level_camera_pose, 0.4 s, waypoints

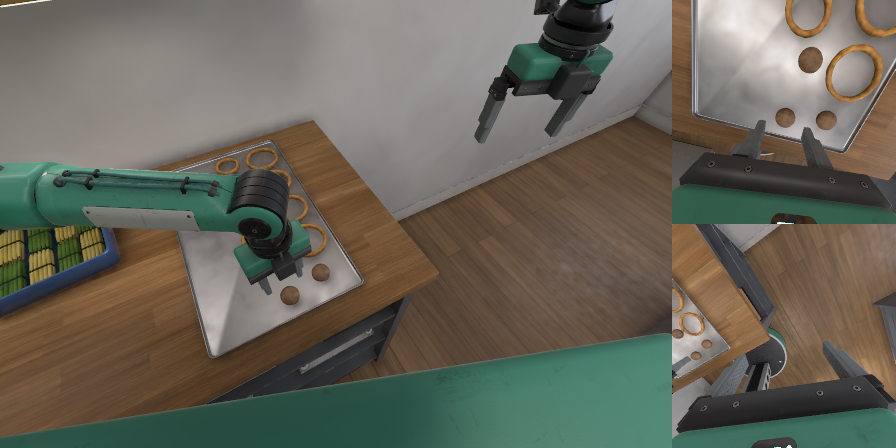R 287 290 404, 0 100 0, 99 0 14, 110. L -100 507 257, 0 100 -1, 83 1 56, 53. Base. Camera 586, 0 80 60, 100 0 0
R572572351500600500599500514110 L475627314500600499583501556053 B500500500

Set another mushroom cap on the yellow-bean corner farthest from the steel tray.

L477631314500600499583500556053
